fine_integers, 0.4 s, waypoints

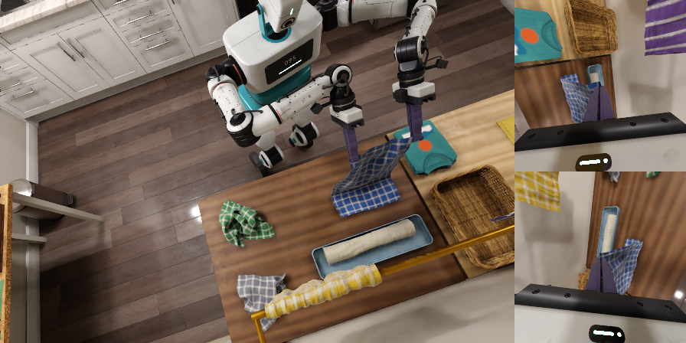R 556 -42 1142, 68 -18 -71, -69 18 -70, 2. L 608 158 1141, 68 -18 -71, 69 -18 70, 2. Base. Camera 739 -384 1976, -36 7 -93, 53 84 -14
55631,-4213,114157,-15525,20140,-8246,194,60779,15816,114149,19423,15052,6107,189,0,0,0

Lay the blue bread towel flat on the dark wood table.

45121,-3216,103227,-17693,22873,-4201,295,50482,17583,103194,22476,17392,3159,293,-5,1,0
